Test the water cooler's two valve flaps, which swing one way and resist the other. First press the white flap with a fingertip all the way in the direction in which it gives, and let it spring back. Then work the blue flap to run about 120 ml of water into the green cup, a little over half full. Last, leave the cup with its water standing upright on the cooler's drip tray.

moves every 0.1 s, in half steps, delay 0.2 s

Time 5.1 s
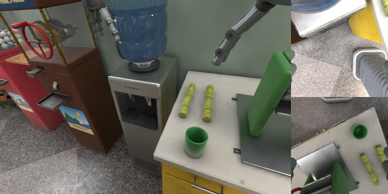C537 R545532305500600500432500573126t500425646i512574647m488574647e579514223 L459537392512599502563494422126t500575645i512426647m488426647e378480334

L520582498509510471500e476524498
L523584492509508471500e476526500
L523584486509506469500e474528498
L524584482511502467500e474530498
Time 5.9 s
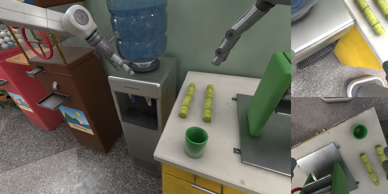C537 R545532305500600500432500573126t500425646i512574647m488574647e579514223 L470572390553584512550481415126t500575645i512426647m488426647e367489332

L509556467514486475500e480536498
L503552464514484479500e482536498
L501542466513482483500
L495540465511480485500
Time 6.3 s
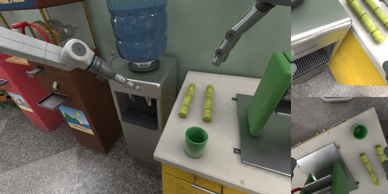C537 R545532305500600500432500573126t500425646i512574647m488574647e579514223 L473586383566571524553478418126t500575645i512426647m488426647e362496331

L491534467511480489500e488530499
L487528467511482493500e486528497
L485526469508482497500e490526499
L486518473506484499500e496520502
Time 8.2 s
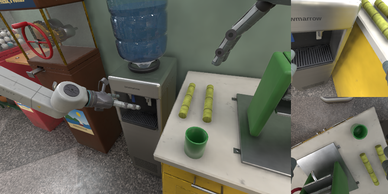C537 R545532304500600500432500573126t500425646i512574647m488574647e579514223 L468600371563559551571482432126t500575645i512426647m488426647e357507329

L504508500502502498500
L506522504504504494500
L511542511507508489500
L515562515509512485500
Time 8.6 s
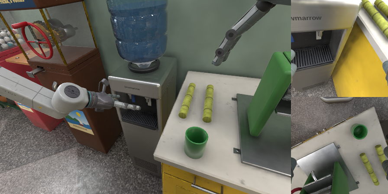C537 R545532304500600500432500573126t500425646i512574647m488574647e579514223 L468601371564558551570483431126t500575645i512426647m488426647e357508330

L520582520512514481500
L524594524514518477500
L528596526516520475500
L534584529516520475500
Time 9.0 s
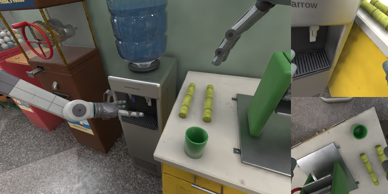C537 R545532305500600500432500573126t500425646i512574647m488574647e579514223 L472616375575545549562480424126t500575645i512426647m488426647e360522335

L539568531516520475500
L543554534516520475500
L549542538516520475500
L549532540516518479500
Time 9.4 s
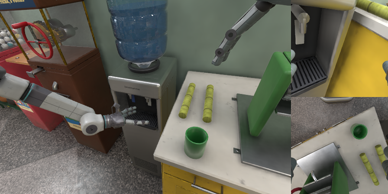C537 R545532305500600500432500573126t500425646i512574647m488574647e579514223 L480633382588524541546479414126t500575645i512426647m488426647e371542342

L546524546513514483500
L538516549509508489500
L530506547504504494500
L522498544
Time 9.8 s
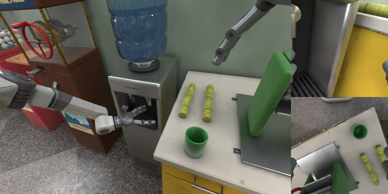C537 R545532305500600500432500573126t500425646i512574647m488574647e579514223 L490640391595507531531482407126t500575645i512426647m488426647e386557345

L519496542
L517496538
L517494534
L516492527i500493498
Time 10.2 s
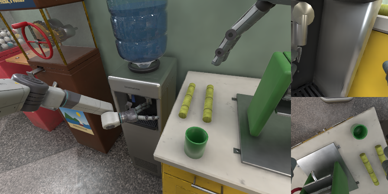C537 R544532304500600500432500573126t500425646i512574647m488574647e579514223 L494641400595505530531483406126t500575645i512431648m488426647e394562346

L514490521i500489496
Li500485495
Li500481494
L511484511i500479493
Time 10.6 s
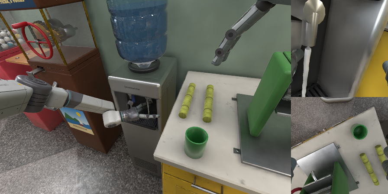C537 R545532304500600500432500573126t500425646i512574647m488574647e579514223 L495642403595506532532482407126t500575646i512438650m488426647e397563346

L511484511i500477491
L509484511i500475490
L504484504i500474489
L493484491i500473488
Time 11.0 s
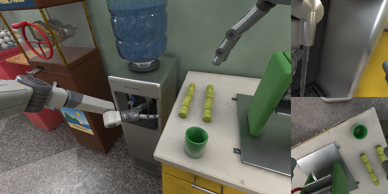C537 R545532304500600500432500573126t500425646i512574647m488574647e579514223 L496642402595507532532482407126t500575646i512436650m488426647e397563346

L472484470i500474487
L454484448i500474487e456476496
R497496494 L444488431i500478488
L441494415i500501500
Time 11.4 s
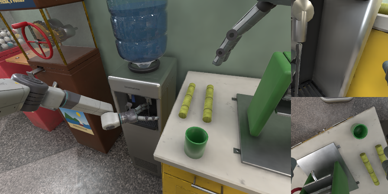C537 R545532305500600500432500573126t500425646i512574647m488574647e579514223 L493641397595506531531481407126t500575646i512422645m488426647e394562345

L444488407502502500500i500514508
L454476406504502502500t500497500i500520509m500503500
L474454409505502506500t500491500i500521506m500509500
L493436411505504510500t500488500i500518503m500512500
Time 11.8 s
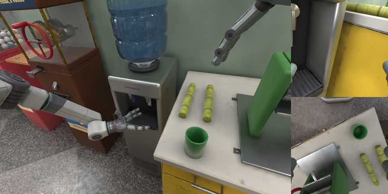C537 R544532304500600500432500573126t500425646i512574647m488574647e579514223 L480640380595506530531483406126t500575645i512417642m488426647e382556343

L509424418507504511500t500490500i500513501m500511500
L515418419509504513500t500493500i500512500m500511500
L515420421507504513500t500495500i500509500m500504500
L517418419507504513500t500496500i500504500m500504500
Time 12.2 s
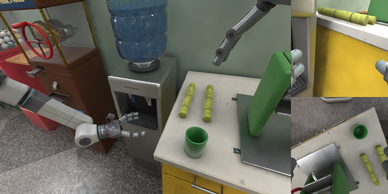C537 R545532304500600500432500573126t500425646i512574647m488574647e579514223 L480624361595513529530491405105t500562646i512439647m488440647e369541340

L525420418507504511500t500495500i500503500m500503500
L535428419507504509500t500503500i500503500
L547442418505502506500t500493501i500512500m500511500
L559454419t500499500i500501500m500501500
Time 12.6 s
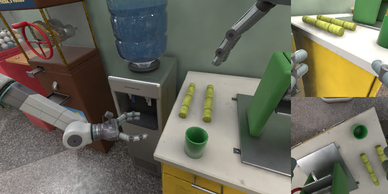C537 R545532304500600500432500573126t500425646i512574647m488574647e579514223 L484610346594519528529497404096t500557646i512445647m488444647e364532338

L569464418t500493500i500504500m500504500
L573470422t500500499i500495500m500496500
L571472426e543572516
L560476435
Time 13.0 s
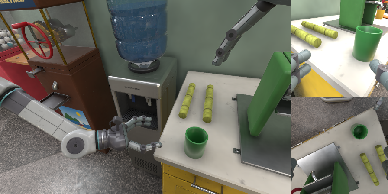C537 R545532304500600500432500573126t500425646i512574647m488574647e579514223 L497602329594521528529499404088t500554646i512450647m488449647e366537339

L542482451
L525488470
L511492485
hold
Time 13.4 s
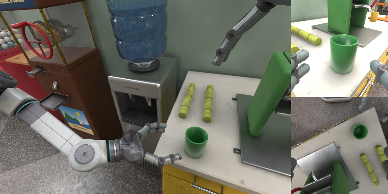C537 R545532304500600500432500573126t500425646i512574647m488574647e579514223 L508598317594521528529500404092t500555646i512447647m488446647e375551342

hold
hold
L508500499t500497500
L518502502t500493500i500503500m500503500
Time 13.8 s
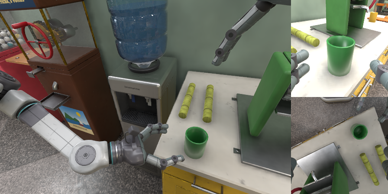C537 R545532304500600500432500573126t500425646i512574647m488574647e579514223 L509597316594520528529500404092t500555646i512446647m488446647e376552342

L532504507t500497500i500501500m500501500
L541506510t500498500i500501500m500501500
L549508512t500493500i500505500m500505500
L551508512t500501500i500501500m500501500
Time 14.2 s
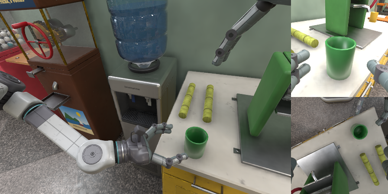C537 R545532304500600500432500573126t500425646i512574647m488574647e579514223 L513598318594520528529500404086t500551646i512448647m488448647e379555342

L551508512t500499500i500504500m500504500
L547508510t500499500i500504500m500504500
L536506507t500498500
L522502504t500498500i500504500m500504500
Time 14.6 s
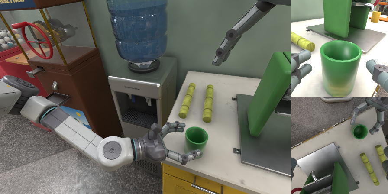C537 R545532304500600500432500573126t500425646i512574647m488574647e579514223 L526601321594520528529500404081t500549646i512451647m488451647e389563343

L510498501t500498500i500505500m500505500
L502498498t500498500
Lt500497500i500505500m500505500
Lt500497500i500505500m500505500
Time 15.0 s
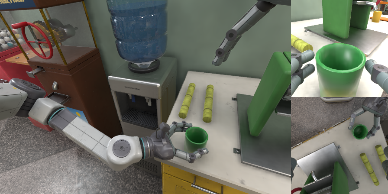C537 R545532304500600500432500573126t500425646i512574647m488574647e579514223 L529602322594520528529500404074t500547646i512456647m488455647e391565343

Lt500497500i500505500m500505500
Lt500496500i500505500m500505500
Lt500495500i500505500m500505500
Li500505500m500505500
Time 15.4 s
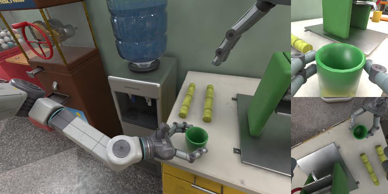C537 R545532304500600500432500573126t500425646i512574647m488574647e579514223 L529602322594520528529500404066t500544646i512461647m488461647e391565343

Lt500499500i500501500m500505500
Lt500498500i500502500m500501500
Lt500487498i500509498m500508498
L500496498t500476495i500517497m500516497
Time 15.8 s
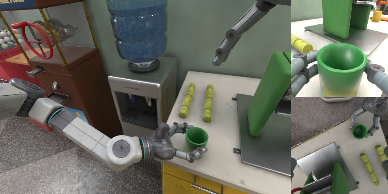C537 R545532304500600500432500573126t500425646i512574647m488574647e579514223 L529602322594520528529500404061t500542646i512463647m488465647e391565343

L500488498t500470492i500522495m500521495
L500478498t500472493m500521495
L500472498t500471492i500524494m500523494
L498474496
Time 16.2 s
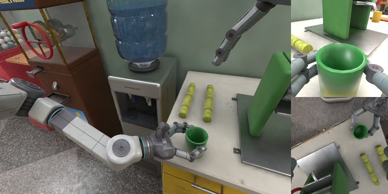C537 R545532304500600500432500573126t500425646i512574647m488574647e579514223 L529601322594520528529499404057t500538645i512464647m488465647e391565343

L498482496
hold
hold
hold
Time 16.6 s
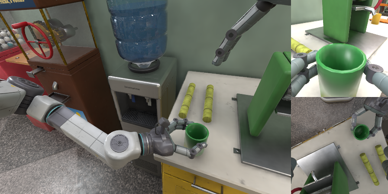C537 R545532304500600500432500573126t500425646i512574647m488574647e579514223 L528597322594520528529500404057t500538645i512464647m488465646e390563344

L492498503
L481498512500496500500
L459496529500492502500
L442498543502488500500
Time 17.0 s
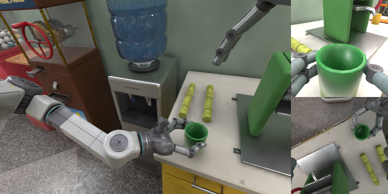C537 R545532304500600500432500573126t500425646i512574647m488574647e579514223 L527597323594520528529499404057t500538645i512464647m488465646e390563344

L427498558502484500500
L423498562500482500500
L418498565500480500500
L418500565500480500500
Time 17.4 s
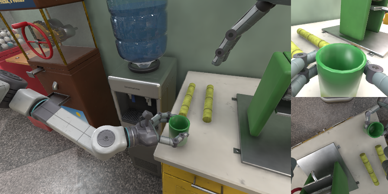C537 R545532304500600500432500573126t500425646i512574647m488574647e579514223 L514597334590521537538500408057t500538645i512464647m488465646e380555343

L418498565500480500500
L418502565500480500500
L424514564502480500500
L428528564502480500500
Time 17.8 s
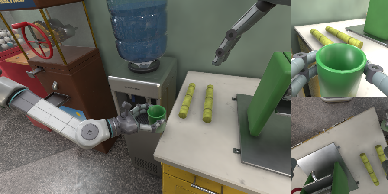C537 R545532304500600500432500573126t500425646i512574647m488574647e579514223 L497597348584521550551500414057t500538645i512464647m488465646e369541341

L436546563500480500500
L445560560500480500500
L451570556500480500500
L453574556500480500500
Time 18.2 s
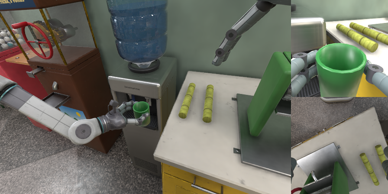C537 R545532304500600500432500573126t500425646i512574647m488574647e579514223 L482605363576521561563500422057t500538645i512464647m488465646e365534339

L453576554500480500500
L453576554500480500500
L455574554500480500500e524542506
L455574556500478500500
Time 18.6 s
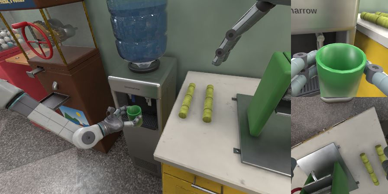C537 R545532304500600500432500573126t500425646i512574647m488574647e579514223 L472622376567521571573500432057t500538645i512464647m488465646e367541339

L457572559502478500500
L457572557500480502500
L471558562500482502500
L482542569500482500500
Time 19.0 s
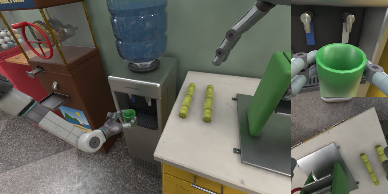C537 R545532304500600500432500573126t500425646i512574647m488574647e579514223 L463638388556520581582500443057t500538645i512464647m488465646e372550340

L498522568500484500500
L509510565500488500500
L517502566500488500500
L517500560498490502500
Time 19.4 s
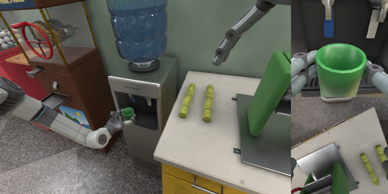C537 R545532304500600500432500573126t500425646i512574647m488574647e579514223 L460647403546520587588500453057t500538645i512464647m488465646e378559340

L512498547500492502500
L507498531500494500500
L505496512
hold
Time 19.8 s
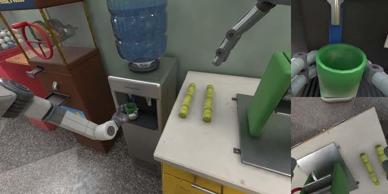C537 R545532304500600500432500573126t500425646i512574647m488574647e579514223 L463648415540521589591500459057t500538645i512464647m488465646e383563340

hold
L498496498
L500496500
L503496506
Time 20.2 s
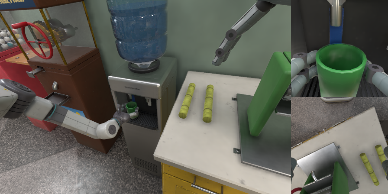C537 R545532304500600500432500573126t500425646i512574647m488574647e579514223 L463648416539521590592500460057t500538645i512464647m488465646e384563340

L507496513
L510498521
L512498525
L512494523
